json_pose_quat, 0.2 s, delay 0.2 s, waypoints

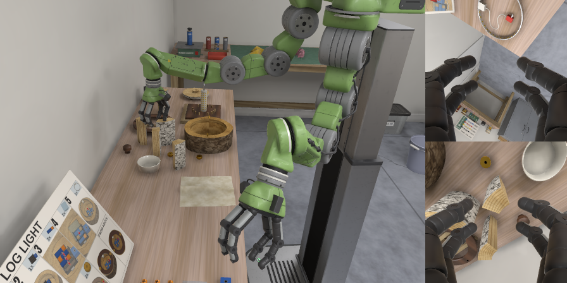R 635 -208 162, 1 -1 -100, 69 72 0, 55, tips 18 -36 146, 18 35 146, -18 35 147, -18 -35 147. L 407 621 251, 36 46 -81, -87 -14 -47, 51, tips 18 33 147, 18 -33 147, -18 -33 147, -18 33 147. Base. Camera 530 1110 779, -9 -87 -48, -100 9 3
{"right": {"position": [0.635, -0.208, 0.162], "rotation": [0.006, 0.374, 0.927, -0.002], "gripper": 0.055, "thumb": [0.018, -0.036, 0.146], "index": [0.018, 0.035, 0.146], "middle": [-0.018, 0.035, 0.147], "ring": [-0.018, -0.035, 0.147]}, "left": {"position": [0.407, 0.621, 0.251], "rotation": [0.309, -0.756, 0.576, -0.003], "gripper": 0.051, "thumb": [0.018, 0.033, 0.147], "index": [0.018, -0.033, 0.147], "middle": [-0.018, -0.033, 0.147], "ring": [-0.018, 0.033, 0.147]}, "base": [0.000, 0.000, 0.000]}

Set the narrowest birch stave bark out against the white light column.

{"right": {"position": [0.635, -0.204, 0.159], "rotation": [0.005, 0.373, 0.928, 0.000], "index": [0.018, 0.036, 0.146], "middle": [-0.018, 0.035, 0.146], "ring": [-0.018, -0.035, 0.146]}, "left": {"position": [0.407, 0.620, 0.252], "rotation": [0.313, -0.753, 0.578, -0.002]}}
